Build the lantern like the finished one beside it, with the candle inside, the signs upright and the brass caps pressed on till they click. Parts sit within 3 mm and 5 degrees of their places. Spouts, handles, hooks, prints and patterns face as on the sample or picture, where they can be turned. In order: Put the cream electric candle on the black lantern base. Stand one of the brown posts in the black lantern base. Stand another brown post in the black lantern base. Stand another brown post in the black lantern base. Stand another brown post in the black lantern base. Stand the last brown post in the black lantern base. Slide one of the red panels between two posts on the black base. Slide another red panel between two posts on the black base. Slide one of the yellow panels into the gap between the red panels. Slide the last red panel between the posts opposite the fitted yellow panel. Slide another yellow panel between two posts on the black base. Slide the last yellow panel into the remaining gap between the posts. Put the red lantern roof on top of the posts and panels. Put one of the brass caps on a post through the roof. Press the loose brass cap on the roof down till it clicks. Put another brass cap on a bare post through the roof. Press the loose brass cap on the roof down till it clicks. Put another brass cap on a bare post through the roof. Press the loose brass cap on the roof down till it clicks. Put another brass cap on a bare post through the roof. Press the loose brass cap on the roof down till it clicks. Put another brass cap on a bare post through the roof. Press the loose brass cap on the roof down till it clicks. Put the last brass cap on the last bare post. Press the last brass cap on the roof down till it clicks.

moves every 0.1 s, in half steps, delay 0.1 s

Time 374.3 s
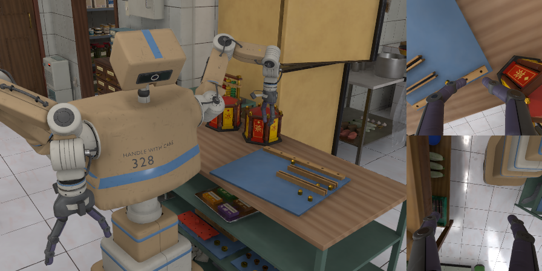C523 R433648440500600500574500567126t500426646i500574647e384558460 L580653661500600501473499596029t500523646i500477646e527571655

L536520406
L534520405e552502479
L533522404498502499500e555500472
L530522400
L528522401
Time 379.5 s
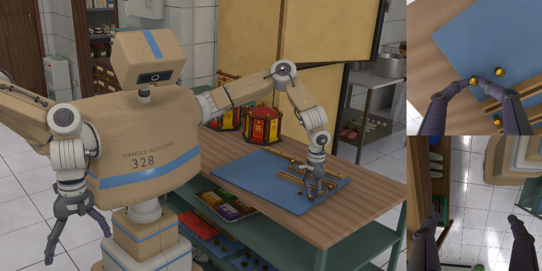C523 R433648440500600500574500567126t500426646i500574647e383558461 L606686564500600500474500596012t500514645i500486645e578584602

L497398501
L497390501
L499388502
L499390502
L497410501e479472488
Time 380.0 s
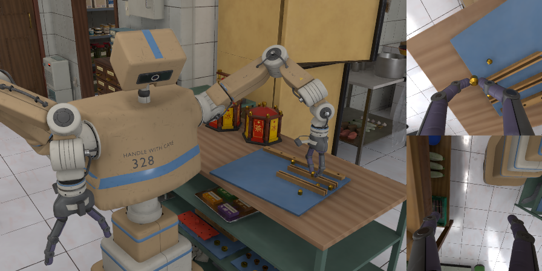C523 R433648440500600500574500567126t500426646i500574647e383558461 L606660564501600500474501596012t500514645i500486645e570571605

L497436501
L499464502
L499484502
hold
hold
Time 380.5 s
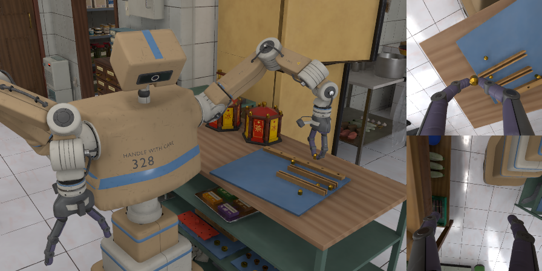C523 R433648440500600500574500567126t500426646i500574647e383559461 L606646564500600500474500596012t500514645i500486645e566566604

hold
hold
B497500500
B487501500
B473503500
B460504500
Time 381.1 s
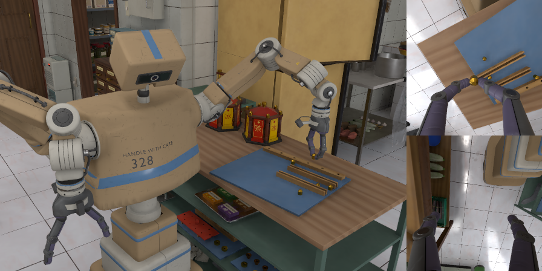C523 R431648442500600501574500567126t500426646i500574647e382559463 L604646567500600501474500596012t500514645i500486645e565566605

B450505500
B443505500
B440505500
B442505500
B446506500
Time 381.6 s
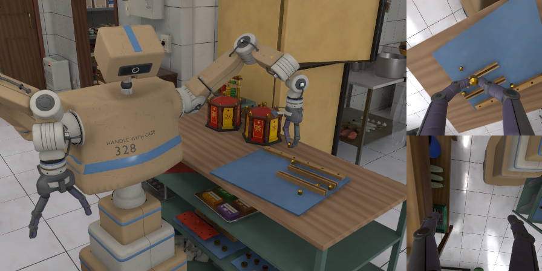C523 R413648466500600500574500567126t500426646i500574647e365559484 L586646591500600500474500596012t500514645i500486645e549566627

B456505500
B468503500
B481501500
hold
hold
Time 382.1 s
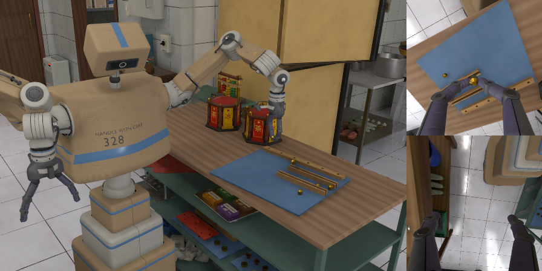C523 R402648481500600500574500567126t500426646i500574647e354559501 L575646605500600500474500596012t500514645i500486645e536566643

hold
hold
hold
L492496519
L488498536
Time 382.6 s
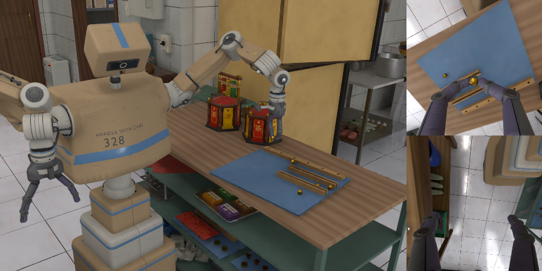C523 R403648480500600500574500567126t500426646i500574647e353559501 L575646605500600500474500596012t500514645i500486645e536566644

L480498566
R499498502 L472496592e478500579
L467496603e461490580
L465498607e453490577
L467498608e448492574
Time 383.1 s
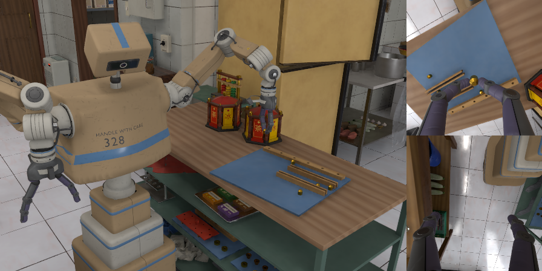C523 R403648480500600500574500567126t500426646i500574647e353559501 L569646626501600499474501596012t500514645i500486645e531566662

L468496606e446494563
L466496609e443500560
L465496607e445504554
L465496607
L468496606
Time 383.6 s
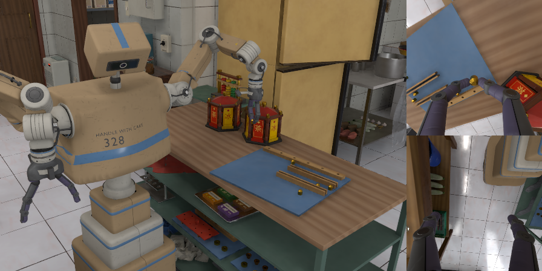C523 R403648480500600500574500567126t500426646i500574647e353559501 L560646654500600499474501597012t500514645i500486645e515566681

L467496610
L467496608
L466494609
L466494609
L467494608
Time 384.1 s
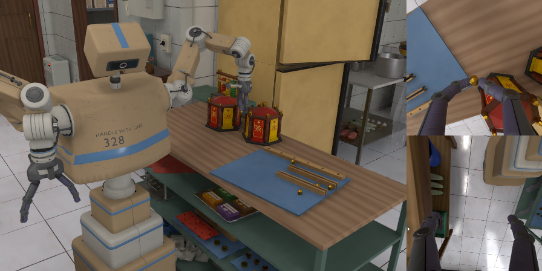C523 R403648480500600500574500567126t500426646i500574647e353559501 L552646683500600499474501596012t500514645i500486645e499567691

L468496606
L468496609
L467494610
L467494608
L468494606
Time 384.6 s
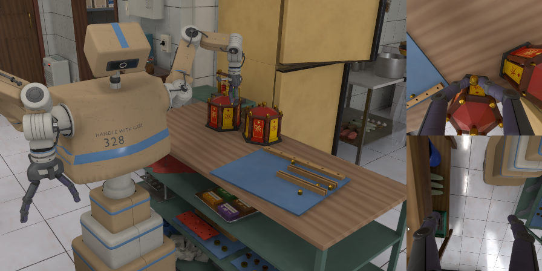C523 R403648480500600500574500567126t500426646i500574647e353559501 L543646712500600499474501596012t500514645i500486645e492567693

L468494606
L468496609
L470500603
L474506586
L485514555
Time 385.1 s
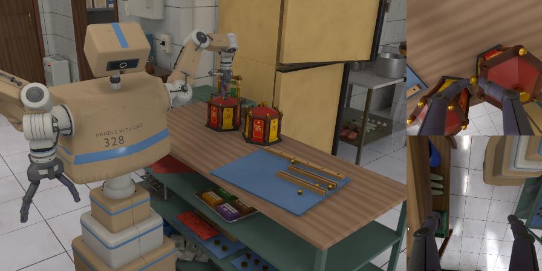C523 R403648480500600500574500567126t500426646i500574647e354559501 L534647739500600499474501596012t500514645i500486645e499571694

L493520524
L497514508
hold
hold
hold
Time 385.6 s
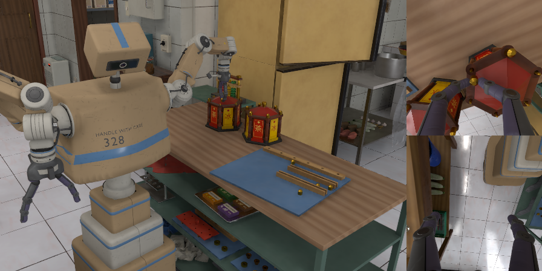C523 R403648480500600500574500567126t500426646i500574647e353559501 L533651744500600500474500596012t500514645i500486645e501575697

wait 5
L496496499
hold
hold
hold
L492498494
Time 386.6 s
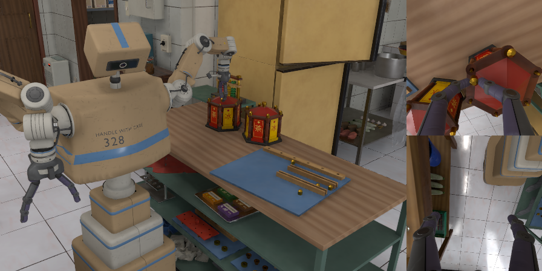C523 R403648480500600500574500567126t500426646i500574647e354559501 L533651744500600500474500596012t500514645i500486645e501575697

L487498491
L482498491
L484500492
L489502495
hold
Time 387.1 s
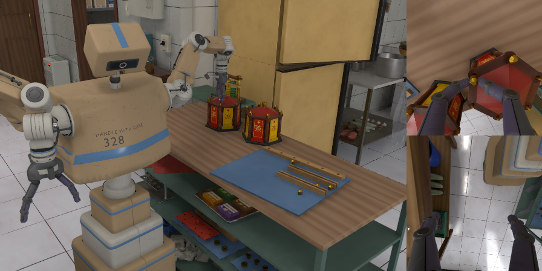C523 R403648480500600500574500567126t500426646i500574647e354559501 L530652742500600500474500596012t500514645i500486645e496574697

L497502501
L498504499
L498510499
L498512499
L497508501
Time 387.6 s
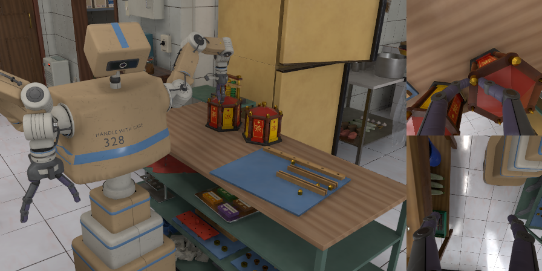C523 R403648480500600500574500567126t500426646i500574647e354559501 L530654742500600500474500596012t500514645i500486645e495575698

hold
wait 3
Lt500497499i500505498
Lt500501500i500501500
Lt500502500i500498500
Lt500503500i500497500
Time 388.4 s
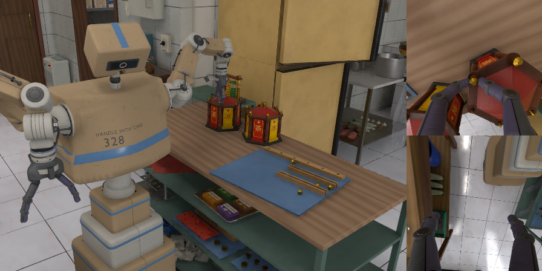C523 R403648480500600500574500567126t500426646i500574647e354559501 L530655742500600500474500596013t500515646i500485646e495575698

hold
Lt500501500
Lt500501500
Lt500502500i500498500
L498492499i500498501
L497484498
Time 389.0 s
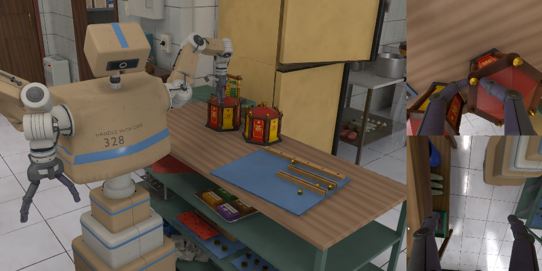C523 R403648480500600500574500567126t500426646i500574647e354559501 L530655742500600500474500596020t500519646i500482646e495575698

L496476499
L496474499
L496480499
hold
L497496501
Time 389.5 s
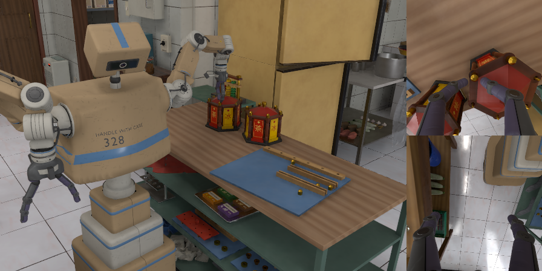C523 R403648480500600500574500567126t500426646i500574647e354559501 L530650742500600500474500596022t500520646i500481647e496573697

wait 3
L500498500t500496500i500505500
L500500500
Li500505500
L497500501t500496500i500505500
Lt500496500i500505500
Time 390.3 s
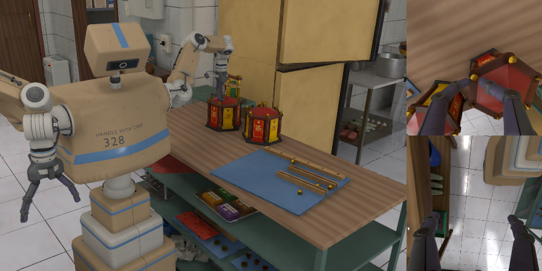C523 R403648480500600500574500567126t500426646i500574647e354559501 L530650742500600500474500596015t500516646i500485647e496573697

Li500505500
Lt500496501i500505500
Lt500496501i500505500
Lt500496500i500505500
Lt500494500i500505500
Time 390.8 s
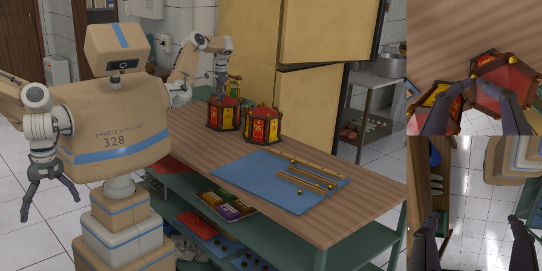C523 R403648480500600500574500567126t500426646i500574647e354559501 L530651742500600500474500596002t500511646i500491647e496573697

L498502499t500495498i500507497
L498508499t500483492i500523487
L497512501t500479488i500530481
L497518501t500484492i500524487
L499524502t500488495i500518491
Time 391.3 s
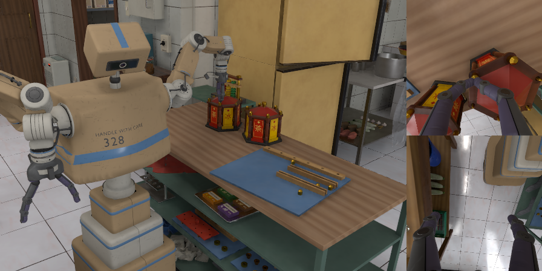C523 R403648480500600500574500567126t500426646i500574647e354559501 L530651742500600500474500596000t500506645i500495646e496574697

L499526502t500493497i500512495
L501528503t500495498i500509496
Li500509497
hold
hold
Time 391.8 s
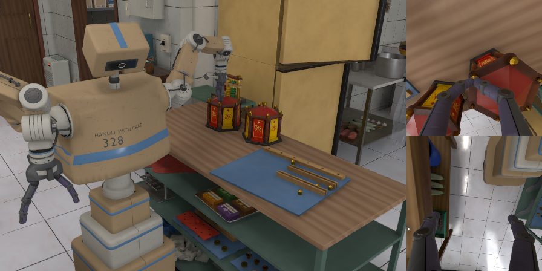C523 R402648480500600500574500567126t500426646i500574647e354559501 L530652742501600501473499596000t500506645i500494646e495574698

hold
L502510501t500497499i500508498
L502498501t500504501i500500499
L499498502t500511501i500491500
L497500501t500513501i500488500
L497504498
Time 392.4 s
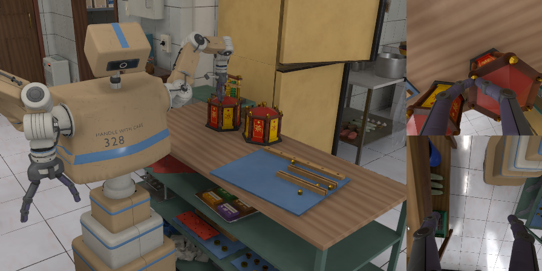C523 R403648481500600500574500567126t500426646i500574647e353559501 L530652742500600500474500596005t500512646i500491646e496574697

L498506499
L497508501
L497510501
L497510501
L498506499
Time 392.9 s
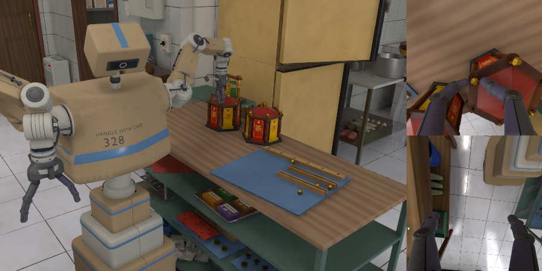C523 R403648480500600500574500567126t500426646i500574647e354559501 L530655742500600500474500596021t500519646i500482646e495575698

L498502499
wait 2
Lt500499500i500502500
Lt500498499i500503499
hold
Li500502499
Lt500499500
Li500501500
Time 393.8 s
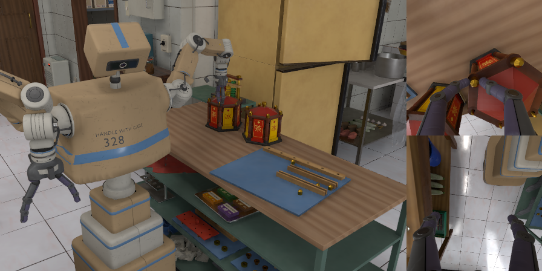C523 R403648480500600500574500567126t500426646i500574647e354559501 L530656742500600500474500596015t500517645i500485646e495576699

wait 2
L497496501
L497492501
L497488501
L498486499t500499500i500501500
L498490499
hold
L497496501t500499500i500501500
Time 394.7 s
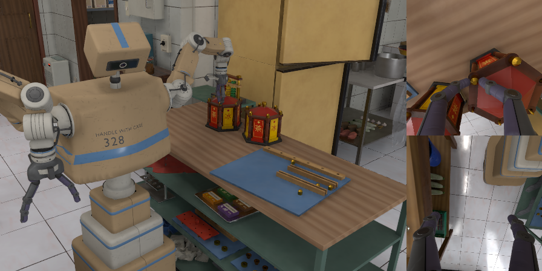C523 R403648480500600500574500567126t500426646i500574647e354559501 L530654742500600500474500596014t500516645i500485646e495575698

hold
Li500501500
Lt500499500
hold
Li500502500
hold
L498490499i500501500
L498476499t500503500i500497500
L497454501t500507501i500492501
L497430501t500508501i500491501
